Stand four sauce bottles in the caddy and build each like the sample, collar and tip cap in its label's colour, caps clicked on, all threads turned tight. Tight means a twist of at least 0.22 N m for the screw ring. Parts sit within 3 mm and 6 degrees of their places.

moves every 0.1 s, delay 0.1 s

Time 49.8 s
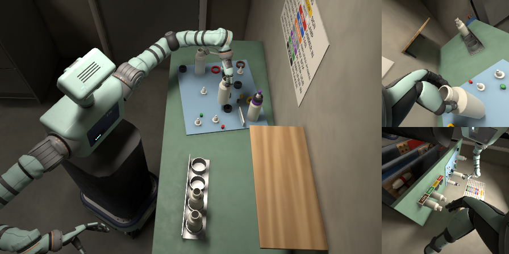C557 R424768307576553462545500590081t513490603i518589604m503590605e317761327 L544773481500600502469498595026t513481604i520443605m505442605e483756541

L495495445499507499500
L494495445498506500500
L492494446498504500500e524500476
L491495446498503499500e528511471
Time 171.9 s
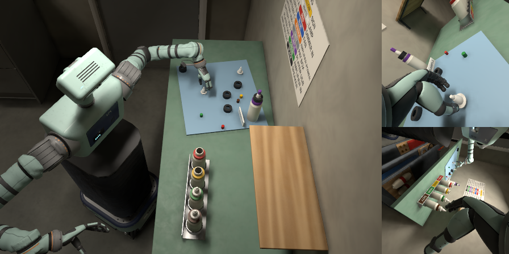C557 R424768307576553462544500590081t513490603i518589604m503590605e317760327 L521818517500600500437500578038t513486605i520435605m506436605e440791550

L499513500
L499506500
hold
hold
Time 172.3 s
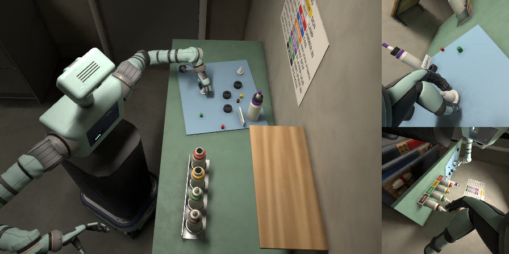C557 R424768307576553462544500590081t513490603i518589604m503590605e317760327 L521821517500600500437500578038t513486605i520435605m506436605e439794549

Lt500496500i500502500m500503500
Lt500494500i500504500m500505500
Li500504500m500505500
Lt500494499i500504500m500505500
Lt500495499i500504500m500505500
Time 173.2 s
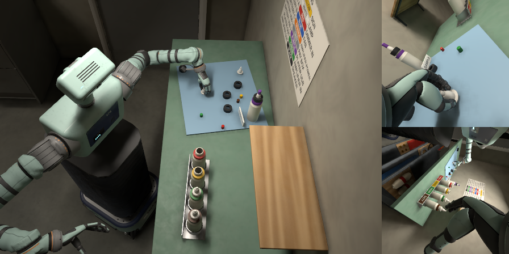C557 R424768307576553462544500590081t513490603i518589604m503590605e317760327 L521821517500600500437500578017t513476605i520445605m506447606e439794549

Lt500500499i500504500m499500500
Li500504500m500499500
Li500505500
Li500505500
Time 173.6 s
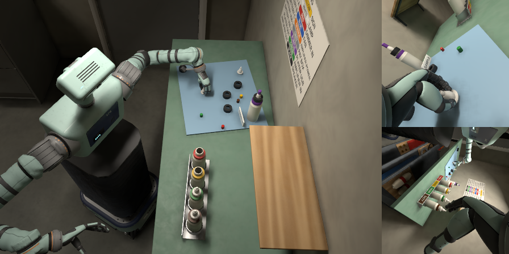C557 R424768307576553462544500590081t513490603i518589604m503590605e317760327 L521821517500600500437500578017t513477604i520449605m505446606e439794549

Lt500497500i500500499m500503499
Lt501492499i500501499m500505498
Lt501493499i500500499m500504499
Lt501493499i500502500
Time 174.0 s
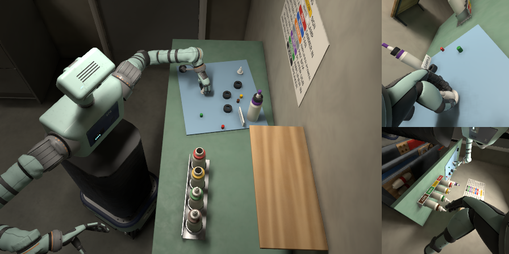C557 R424768307576553462544500590081t513490603i518589604m503590605e317760327 L521821517500600500437500578014t513475604i520449605m506448605e439794549

Lt501493498i499504499m499504498
L499497500499501500500t501492498m499505498
L499491496500503501500
L499485488500506500500t500491498i499505499e509493503
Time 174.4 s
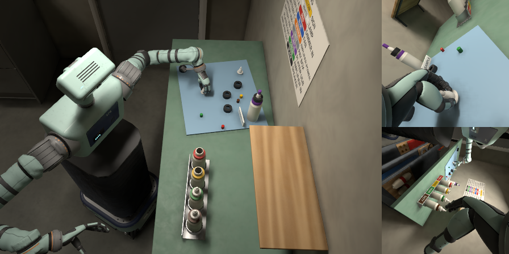C557 R424768307576553462544500590081t513490603i518589604m503590605e317760327 L521820517499600500439500579013t513475604i520449605m505448605e440792549

L499482474500511500500e514493502
L499480461500514500500e522490502
L499477454500515500500e528487501
L499475452499515500500t501489497i499505498m500506498
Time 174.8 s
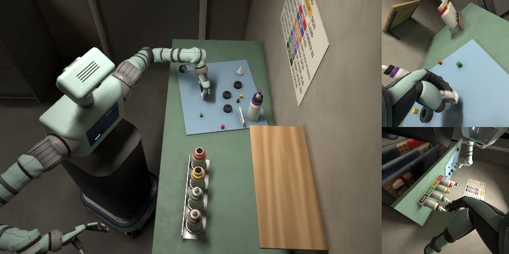C557 R424768307576553462545500590081t513490603i518589604m503590605e317760327 L521812501500600501456499590013t512475604i520450606m505448605e450788550

L500473453499513500500t501487496i499506497m500507497
L500472453499511500500
L500471453499510500500i499506498
L500471454499509500500
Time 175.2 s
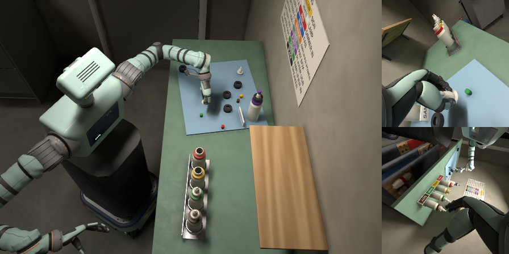C557 R425768307576553462545500590081t513490603i518589604m503590605e317760327 L521799477500600501474499597013t512475604i520450605m505449605e466778548

L499471454498507500500e538475486
L499471453498505500500e537474483
L499471452e537470479
L499472452499501500500
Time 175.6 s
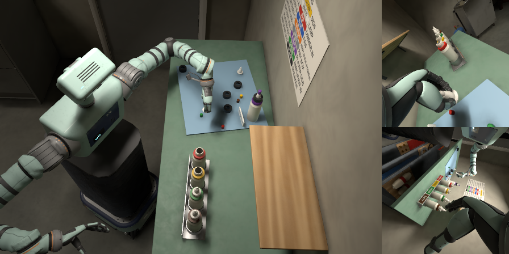C557 R425768307576553462545500590081t513490603i518589604m503590605e317760327 L521788459499600501480499598013t512475604i520450605m505449605e482765541

L498474452
L497475452498498499500e533483468
L496477451498496499500e534499463
L496479449498495500500
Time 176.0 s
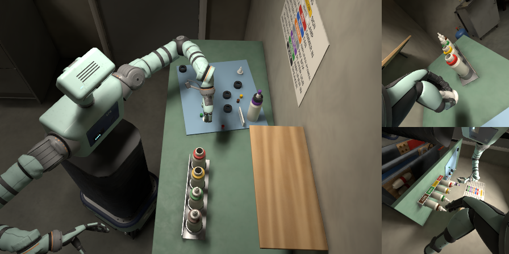C557 R424768307576553462545500590081t513490603i518589604m503590605e317760327 L519777435499600501477499597013t512475604i520450605m505449605e497756527

L495481448498493500500
L493484447498492499500
L491487447499490499500
L490491447499488500500
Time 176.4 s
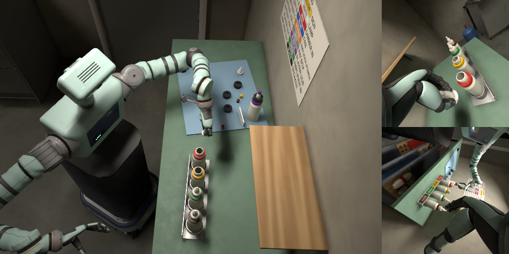C557 R425768307576553462545500590081t513490603i518589604m503590605e317761327 L517772414499600501466499594013t512475604i520450605m505449605e510754505

L490495446499486500500e515498443
L489499447499485499500
L488504450498484499500
L488508455498484499500
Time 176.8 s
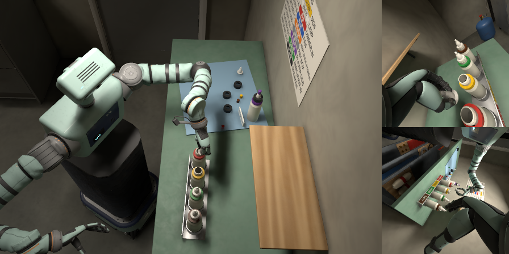C557 R424768306576553462545500590081t513490603i518589604m503590605e317760327 L512773389499600501443499582013t512475604i520450605m505449605e514752480

L490510468499487499500
L493510483499491499500
L497506494
L499501499499499500500t501489496i499505498m500505498
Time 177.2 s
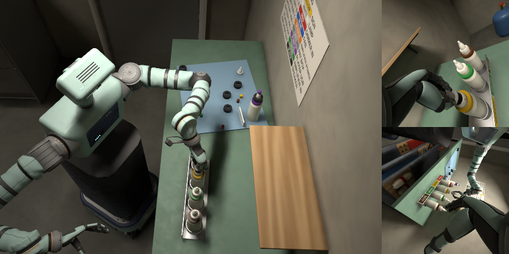C557 R424768306576553462545500590081t513490603i518589604m503590605e317760327 L510777381500600500434500575013t512475604i520450605m505449605e513751469

Lt501491498i500504499m500504499
hold
hold
L500499501m500505498
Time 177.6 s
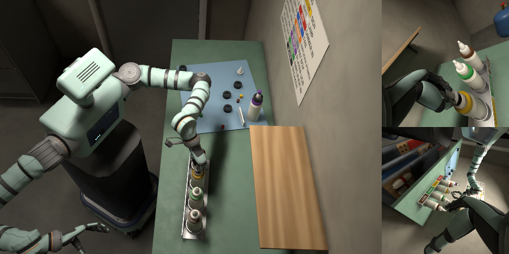C557 R424768306576553462544500590081t513490603i518589604m503590605e317760327 L510777381500600500434500575013t512475604i520450605m505448606e513752469

L501500501
L501502501
L500503501
L499504501
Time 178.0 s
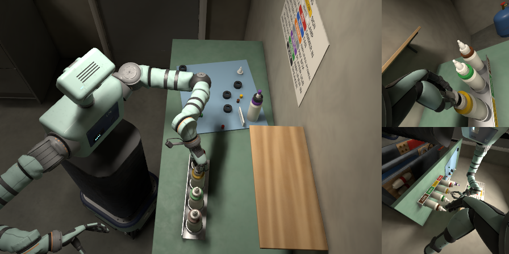C557 R424768306576553462544500590081t513490603i518589604m503590605e317760327 L510778381499600500434500575013t512475604i520450605m506448606e513753469

L499504502
L500504502
L500504502
L499504501
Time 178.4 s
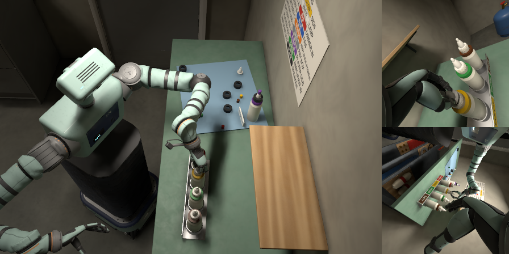C557 R424768306576553462544500590081t513490603i518589604m503590605e317760327 L510780381500600500434500575013t512475604i520450605m506448606e513754469

L499503501
L500502501
L500501502
hold
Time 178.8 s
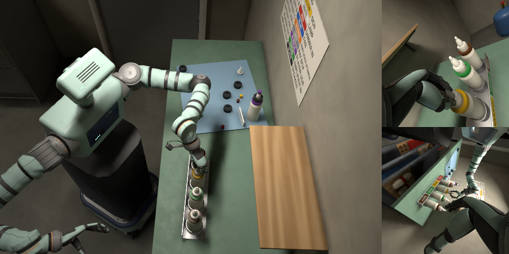C557 R424768306576553462544500590081t513490603i518589604m503590605e317760327 L510782381500600500434500575013t513475605i520450605m506448605e513755469

Lt501489496i498505498
L500501501t501488496i498506498m500506498
Lt502486496
L500499501m499507498
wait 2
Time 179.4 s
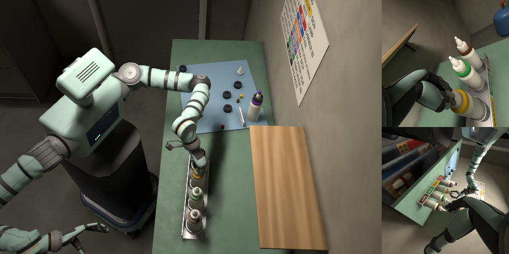C557 R424768306576553462544500590081t513490603i518589604m503590605e317760327 L510782381500600500434500575012t513474604i519450605m505449606e513755469

hold
hold
L500499501
hold
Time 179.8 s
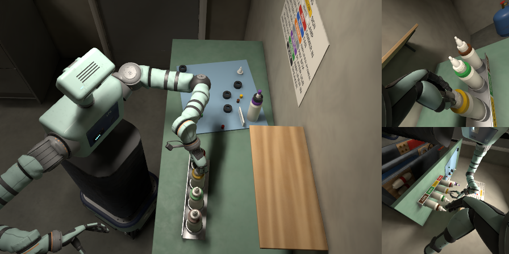C557 R424768306576553462544500590081t513490603i518589604m503590605e317760327 L510782381500600500434500575012t513474604i519450605m505449606e513755469

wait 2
L499499502t501491497i499504498m500504498
L499500502t500498500i500501500m500501500
L500500502t500501500i500499500m500499500
L500500502t500501500i500498500m500498500
Lt500502500i500498500m500498500
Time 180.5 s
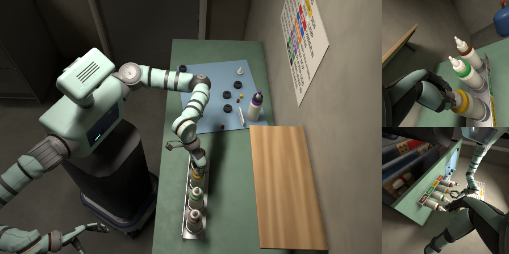C557 R424768306576553462544500590081t513490603i518589604m503590605e317760327 L510782381500600500434500575016t513476605i520448605m505447606e513755469

Lt500502500i500497500m500497500
Lt500506500i500493500m500491500
Lt500510500i500489500m500486500
Lt500508500m500486499
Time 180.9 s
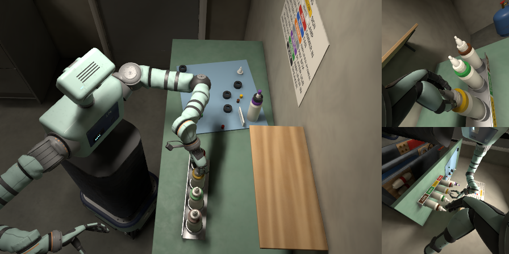C557 R424768306576553462544500590081t513490603i518589604m503590605e317760327 L510782381500600500434500575028t513482605i520441605m505440605e513755469

Lm501489499
Lt500501500m501496500
Lm500502501
Lm500505501
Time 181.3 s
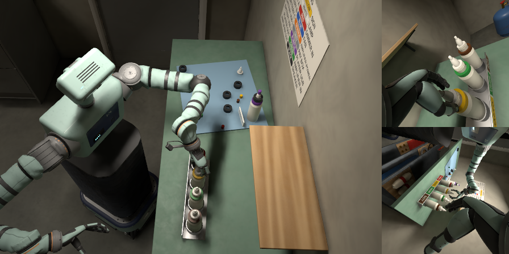C557 R424768306576553462544500590081t513490603i518589604m503590605e317760327 L510782381500600500434500575040t512486605i520436605m506431605e513755469

Lm500504500
L500495502
L500485502
L501476503500502500500
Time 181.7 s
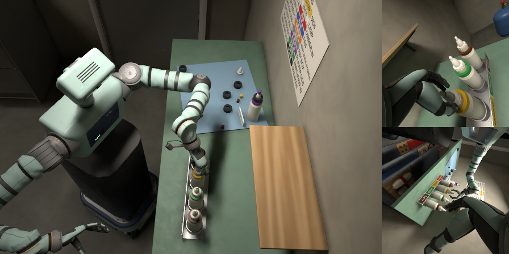C557 R424768306576553462544500590081t513490603i518589604m503590605e317760327 L510778381500600500435500576038t512486605i520436605m505435605e513753469

L504472510500505500500
L510472520500508500500
L519478533500509500500
L525485542500509500500
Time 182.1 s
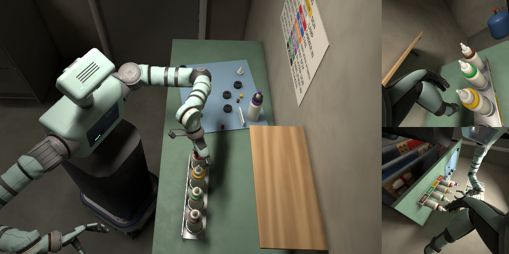C557 R424768306576553462544500590081t513490603i518589604m503590605e317760327 L515769389500600500443500582038t512486605i520436605m506435605e514749478

L526492546500508500500
L526497546500508500500e494509542
L526502546501507500500e492511539
L525505546501505500500
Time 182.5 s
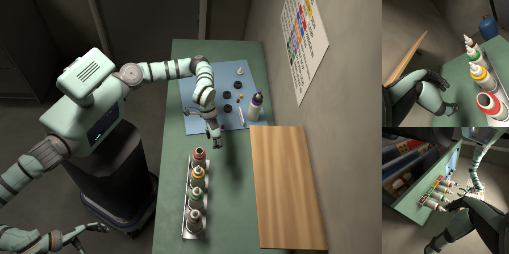C557 R424768307576553462544500590081t513490603i518589604m503590605e317760328 L527767409500600500453500588038t512486605i520436605m506435605e512752498

L524509546500504500500
L524511546500504500500
L523512546501503500500
L522514545501502500500
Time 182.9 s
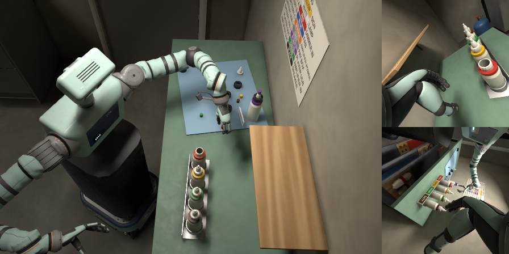C557 R424768307576553462544500590081t513490603i518589604m503590605e317760327 L538772429500600499459500591038t512486605i520436605m506435605e505754515

L521516545
L520516546e483504525
L519516546501499500500e483504523
L518517546501498500500
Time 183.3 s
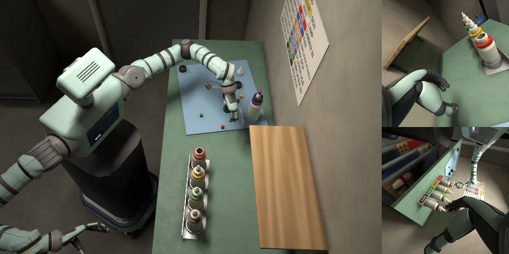C557 R424768307576553462544500590081t513490603i518589604m503590605e317761327 L549781452500600500459500591038t512486605i520436605m506435605e497755527

L517517546501497500500
L517517546500496500500
L516517546500494500500
L515516547501494500500
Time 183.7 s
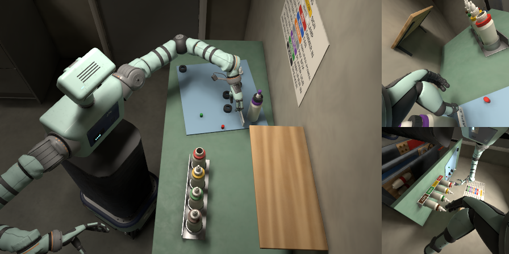C557 R424768307576553462544500590081t513490603i518589604m503590605e317761327 L557789472500600499452501588038t512486605i520436605m506435605e490755535

L514516548501493500500
L513516548501492500500
L512515548501491500500
L511514548501490500500
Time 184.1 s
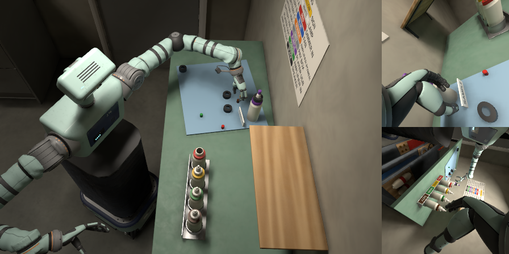C557 R424768307576553462544500590081t513490603i518589604m503590605e317761327 L563797493500600499442500581038t512486605i520436605m506435605e485757540

L511513548501489500500
L511513549501488500500
L510512550501487500500
L509511550501486500500
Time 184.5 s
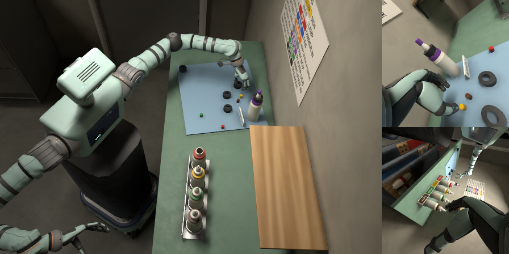C557 R425768307576553462544500590081t513490603i518589604m503590605e317761327 L568802513500600500430500571038t512486605i520436605m506435605e482760542

L508509550501485500500
L507508550501484500500
L507507550500483500500
L507505549500482499500
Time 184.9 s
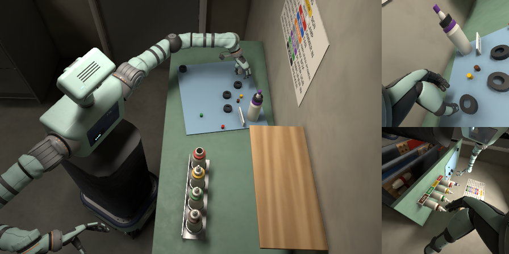C557 R424768307576553462544500590081t513490603i518589604m503590605e317761327 L572806535499600499415500553038t512486605i520436605m506435605e482762542

L505504546501483499500
L504504540501484500500
L502503529501488500500
L501502517501492500500
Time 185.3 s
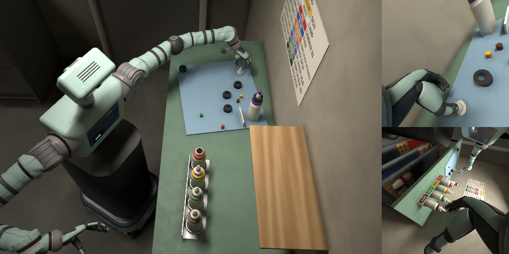C557 R425768307576553462544500590081t513490603i518589604m503590605e317760327 L574808553500600499405500532038t512486605i520436605m506435605e484763540

L500501507
hold
hold
hold
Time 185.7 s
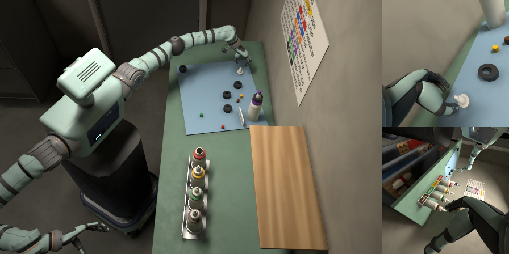C557 R425768307576553462544500590081t513490603i518589604m503590605e317760327 L574809555500600500404500529038t512486605i520436605m506435605e485763539

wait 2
L499497499
hold
L499498500
hold
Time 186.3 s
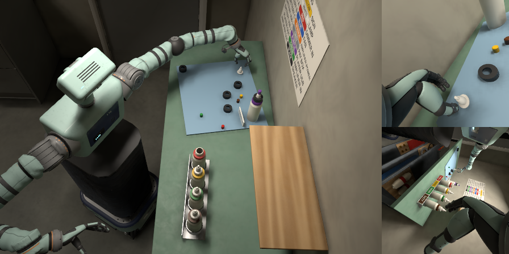C557 R425768307576553462544500590081t513490603i518589604m503590605e317760327 L574809555500600500404500529038t512486605i520436605m506435605e485763539

hold
L499506499
L500515499
L500520499
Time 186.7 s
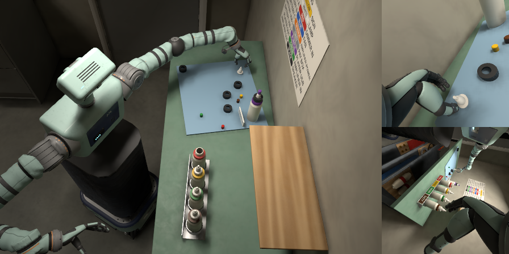C557 R424768307576553462544500590081t513490603i518589604m503590605e317760327 L575814555500600500404500529038t512486605i520436605m506435605e485765539

L499522499
L499518500
L499512500
L499505499
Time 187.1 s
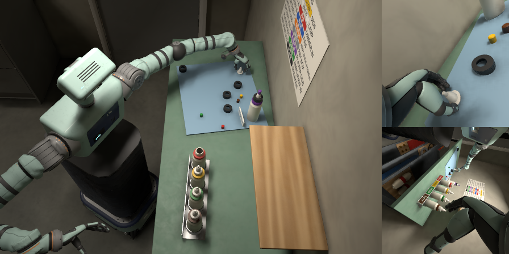C557 R425768307576553462544500590081t513490603i518589604m503590605e317760327 L575821554500600500404500529038t512486605i520436605m506435605e486770537

L499500500
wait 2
Lt500497500i500503500m500503500
Lt500495500i500505500m500505500
Lt500495500m500505500
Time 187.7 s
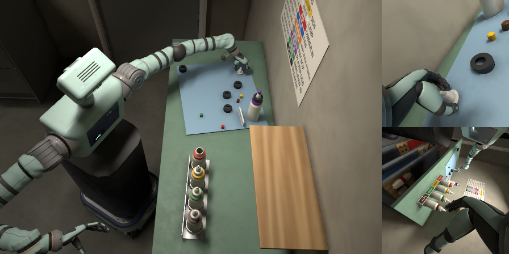C557 R425768307576553462544500590081t513490603i518589604m503590605e317760327 L575821554500600500404500529033t513484605i520438605m505437605e486770536

Lt500495500i500505500m500505500
Lt500495500i500505500m500505500
Lt500495500i500505500m500505500
Lt500495500i500505500m500505500
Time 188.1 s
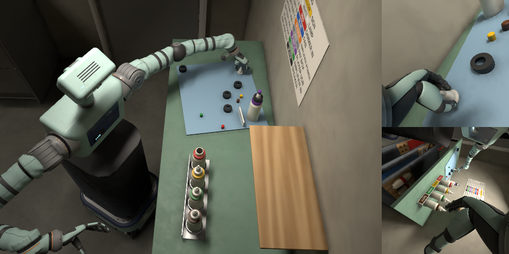C557 R425768307576553462544500590081t513490603i518589604m503590605e317760327 L575821554500600500404500529021t513478605i520444605m505444605e486770536

Lt500495500i500505500m500505500
Lt500495500i500505500m500505500
Lt500500499i500501500m500503500
Lt501494498i500502499m500502499
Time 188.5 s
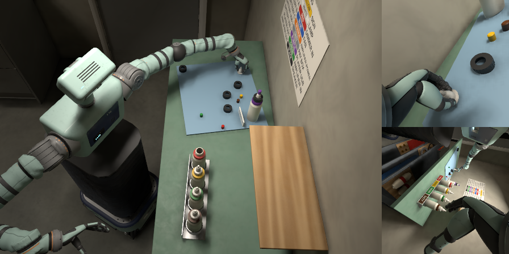C557 R425768307576553462544500590081t513490603i518589604m503590605e317760327 L575821554500600500404500529016t513476605i520448606m506448606e486770536

Lt501488496i499504498m500503498
Lt501484495i499506498m499505497
Lt501486496
L499496499i499507498m500506497
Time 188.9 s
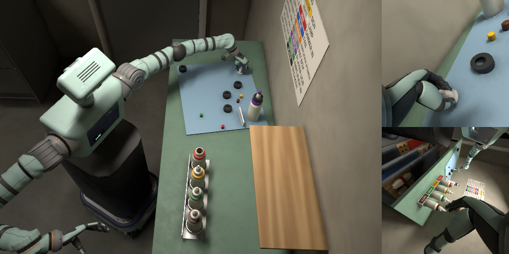C557 R425768307576553462544500590081t513490603i518589604m503590605e317760327 L575821554500600500404500529013t513473604i520448605m505447605e486770536

L500489495501503500500
L501481489501507500500
L501478475500512500500
L500478462500516500500
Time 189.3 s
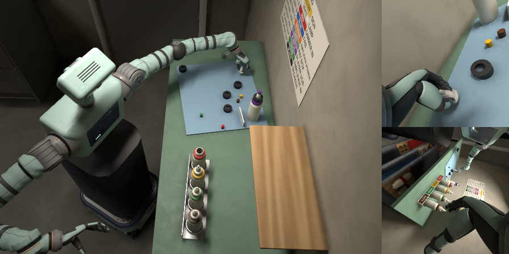C557 R425768307576553462545500590081t513490603i518589604m503590605e317760327 L576815548500600501408500539013t513473604i520448605m506447605e486768537

L498477454499518500500
L495477451499518500500
L491478450499517500500e497488505
L489478450499516500500e499490503
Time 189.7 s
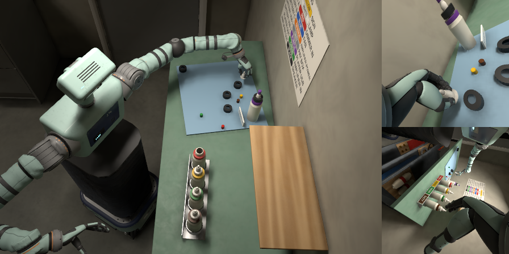C557 R425768307576553462545500590081t513490603i518589604m503590605e317760327 L574806527500600501421500562013t513473604i520448605m506447605e485764539

L487479450499515501500e499491501
L486480450499514500500e502492500
L484481450499512500500
L483481450499511501500
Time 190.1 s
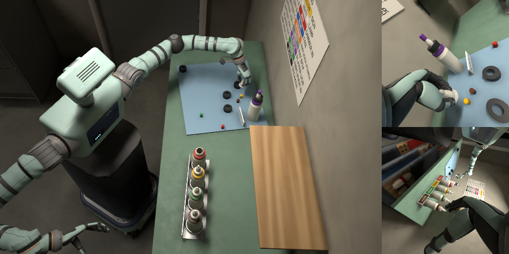C557 R425768307576553462545500590081t513490603i518589604m503590605e317760327 L568798505500600501436499577013t513473604i520448605m506447605e484759540

L482482450499509501500
L481482450499508500500
L479483451499507500500
L478483451499506500500
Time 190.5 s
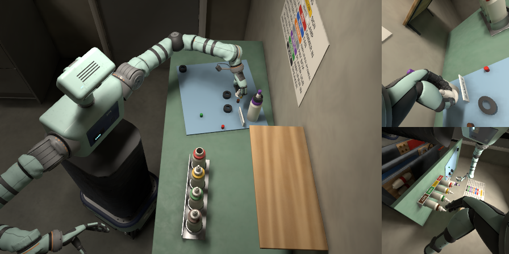C557 R425768307576553462545500590081t513490603i518589604m503590605e317760327 L559790481500600502447499584013t513473604i520448605m506447605e486755539

L478483452499504500500
L477484452498503500500
L476485452
L476485452
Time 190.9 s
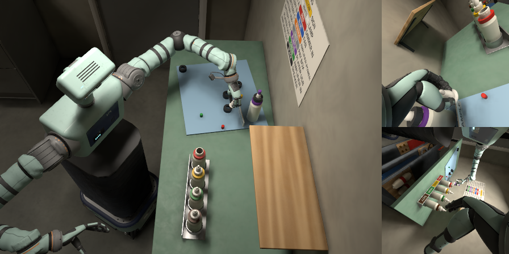C557 R424768307576553462545500590081t513490603i518589604m503590605e317760327 L550785462500600501450499586013t513473604i520448605m506447605e490752535

L474486452499499501500
L473487453499498501500
L473487453499496500500
L472488453499495500500
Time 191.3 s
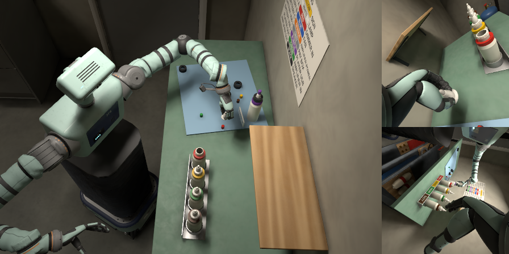C557 R424768307576553462545500590081t513490603i518589604m503590605e317760327 L537779438500600501445499584013t513473604i520448605m506447605e498752526

L471489454499494500500
L470490455499493500500
L469491456499491500500
L469493456499490500500e520499455
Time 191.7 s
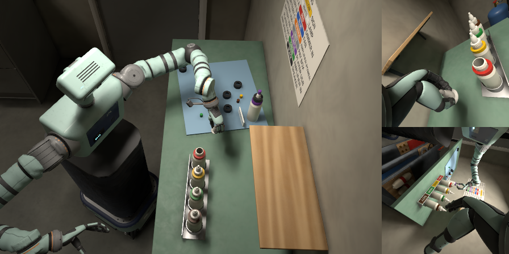C557 R424768307576553462545500590081t513490603i518589604m503590605e317760327 L525776421500600501437499578013t513473604i520448605m506447605e507752510

L469495458499489500500e518499451
L471498463499489500500
L479504475499491500500
L488506487499494500500
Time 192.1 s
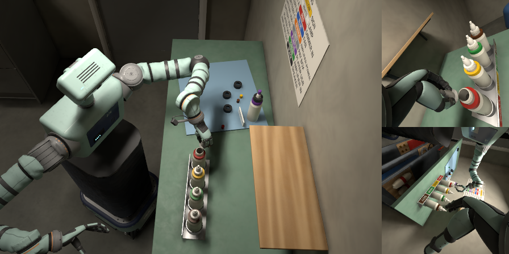C557 R424768306576553462545500590081t513490603i518589604m503590605e317761327 L513777404500600501425499566013t513473604i520448605m506447605e513750491

L495504496
L498501501
L499499502500500500500
hold
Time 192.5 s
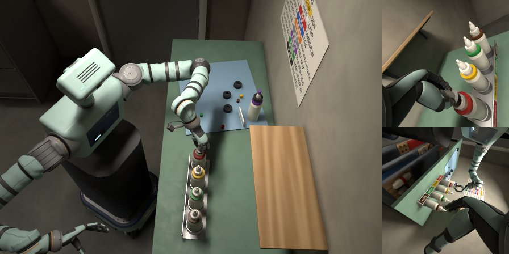C557 R424768307576553462544500590081t513490603i518589604m503590605e317761327 L512778403500600500424500565013t513473604i520448605m506447605e513751489

hold
Lt502488497m499506498
L500499502
L500499503
